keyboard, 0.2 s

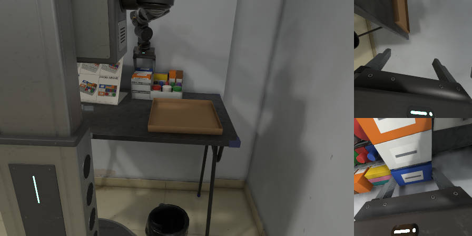R -160 339 1412, 1 96 26, -100 0 3, 90. L -264 368 748, 94 9 33, 19 -94 -29, 110. Base. Camera 1193, 2 41 91, 100 -6 0

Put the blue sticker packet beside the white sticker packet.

R> f4 s1 x2
